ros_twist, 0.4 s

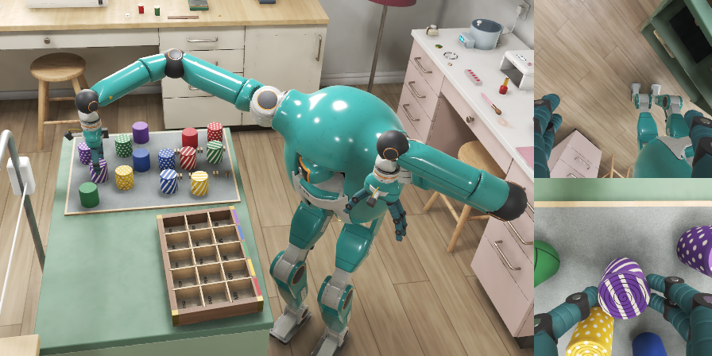R 437 -642 71, -1 -1 -100, -69 -72 1, 48, tips 0 -33 145, 12 31 147, -12 32 147. L 330 251 247, -1 -1 -100, 0 -100 1, 126, tips 0 75 145, 12 -74 147, -12 -74 147. Base. Camera 1407 573 1242, -67 -40 -63, -55 83 6

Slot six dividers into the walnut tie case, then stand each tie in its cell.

right_twist: {linear: {x: 0.000, y: 0.013, z: 0.165}, angular: {x: 0.00, y: 0.00, z: 0.00}}
right_gripper: {position: 0.033}
right_thumb: {thumb_x: 0.000, thumb_y: 0.000, thumb_z: 0.000}
right_index: {index_x: 0.000, index_y: -0.005, index_z: -0.001}
right_middle: {middle_x: 0.000, middle_y: 0.000, middle_z: 0.000}
left_twist: {linear: {x: 0.000, y: 0.000, z: 0.000}, angular: {x: 0.00, y: 0.00, z: 0.00}}
left_gripper: {position: 0.126}
left_thumb: {thumb_x: 0.000, thumb_y: 0.000, thumb_z: 0.000}
left_index: {index_x: 0.000, index_y: 0.000, index_z: 0.000}
left_middle: {middle_x: 0.000, middle_y: 0.000, middle_z: 0.000}
cmd_vel: {linear: {x: 0.000, y: 0.000}, angular: {z: 0.000}}
